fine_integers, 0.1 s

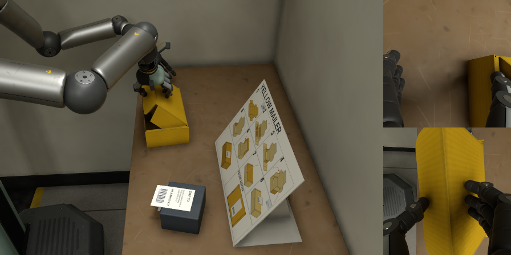R 582 58 164, 9 39 -91, 100 -4 8, 52, tips 0 -36 145, 23 33 146, 0 34 147, -23 40 146. L 656 261 64, 53 -32 -79, -10 -94 31, 126, tips 0 76 145, 23 -74 147, 0 -74 147, -23 -74 147. Base. Camera 526 -1035 942, 13 74 -66, 98 -18 -2
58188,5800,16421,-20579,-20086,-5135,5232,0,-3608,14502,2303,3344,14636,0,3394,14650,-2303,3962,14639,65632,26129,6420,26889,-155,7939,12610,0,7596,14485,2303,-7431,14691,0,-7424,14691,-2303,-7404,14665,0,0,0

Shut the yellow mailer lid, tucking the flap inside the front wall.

58252,5825,14869,-20807,-20704,-6419,3530,0,-3252,14452,2303,3156,14633,0,3114,14649,-2303,3358,14639,65420,26184,5052,27524,-447,7891,11765,0,5188,15093,2303,-7340,14699,0,-7414,14698,-2303,-7395,14672,-11,-5,-5
